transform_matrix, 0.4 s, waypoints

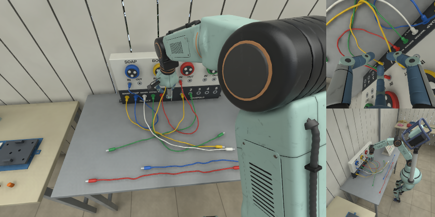R 563 132 204, 22 -2 -98, 97 12 21, 30, tips 0 -23 147, 20 12 146, -20 11 147. Base. Head -6 49. Camera 50 202 676, 66 -7 -75, -10 -99 0
matrix: -0.109 0.970 0.216 0.563 0.993 0.116 -0.021 0.132 -0.045 0.213 -0.976 0.204; gripper: 0.030; thumb: 0.000 -0.023 0.147; index: 0.020 0.012 0.146; middle: -0.020 0.011 0.147
base: 0.000 0.000 0.000
head: -0.102 0.851

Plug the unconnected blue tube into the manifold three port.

matrix: -0.049 0.981 0.190 0.495 0.997 0.060 -0.054 -0.002 -0.064 0.186 -0.980 0.207; index: 0.019 0.012 0.146
